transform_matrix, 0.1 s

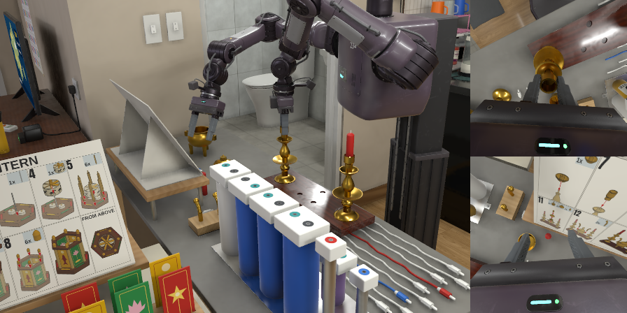R 571 -166 214, 35 35 -87, 71 -71 0, 68. L 297 -128 216, 0 0 -100, 15 99 0, 28. Base. Camera 665 1242 733, -13 -91 -39, -98 17 -5
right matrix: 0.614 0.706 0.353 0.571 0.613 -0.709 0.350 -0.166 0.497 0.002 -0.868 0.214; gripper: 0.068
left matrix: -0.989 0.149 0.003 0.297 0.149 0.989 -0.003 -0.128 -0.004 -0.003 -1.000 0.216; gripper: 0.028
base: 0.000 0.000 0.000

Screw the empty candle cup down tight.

right matrix: 0.614 0.706 0.353 0.572 0.614 -0.709 0.349 -0.167 0.496 0.002 -0.868 0.214
left matrix: -0.986 0.166 0.002 0.296 0.166 0.986 -0.002 -0.128 -0.002 -0.002 -1.000 0.216; gripper: 0.044
